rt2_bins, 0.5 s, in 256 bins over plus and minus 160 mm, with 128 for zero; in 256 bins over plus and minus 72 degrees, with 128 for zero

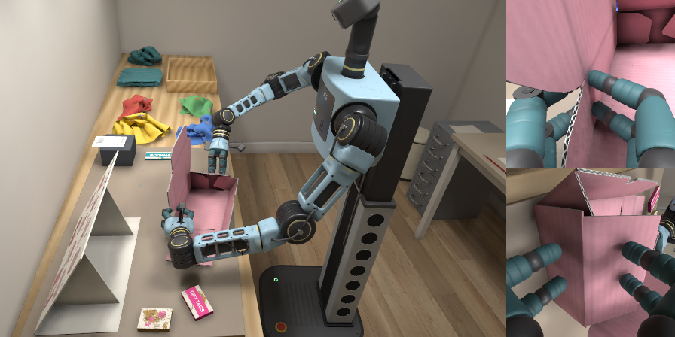R 428 -50 881, 7 78 -62, 7 62 78, 51, tips 19 -33 116, 19 35 117, -19 37 119, -19 -32 116. L 542 129 860, 19 -95 -25, -98 -16 -15, 0, tips 19 3 124, 19 -8 129, -19 -5 127, -19 7 126. Base. Camera 404 1037 1669, -8 -82 -57, -100 4 8

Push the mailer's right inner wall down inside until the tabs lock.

0 95 128 128 153 126 120 131 128 128 128 128 128 128 128 126 127 128 128 128 128 128 128 128 128 128 255 128 128 128 128 128 128 128 128 128 128 128 128 128 128 128
